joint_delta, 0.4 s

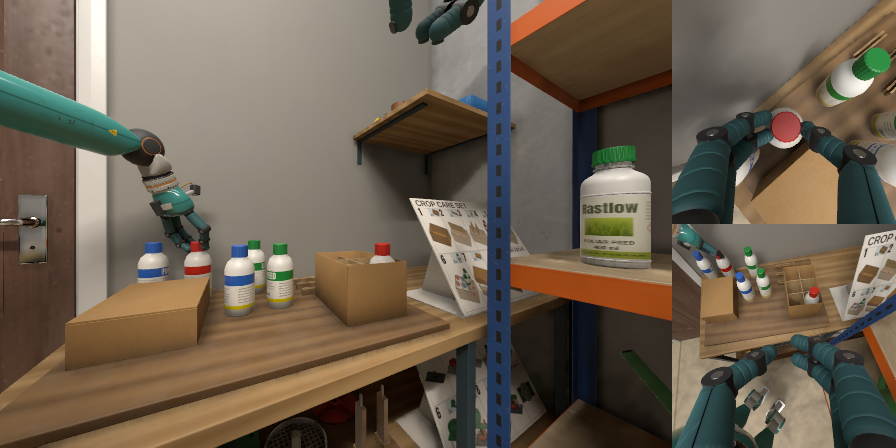R joints 125 44 -39 119 90 -100 154, 384 42 373, 47 42 -78, 66 -75 0, 15, tips 0 -16 145, 12 16 147, -12 16 147. L joints 87 105 -71 84 -77 54 -83, 564 574 146, 50 3 -86, 9 -100 2, 28, tips 0 26 146, 12 -21 147, -12 -19 147. Torso joints 414. Base. Head 23 0. Camera 183 35 197, 92 39 0, 39 -92 0

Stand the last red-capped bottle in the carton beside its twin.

R500501501501501500501501t500500500i500500500m500500500 L511503512497499523499483t500490498i500507499m500505498 B500500500
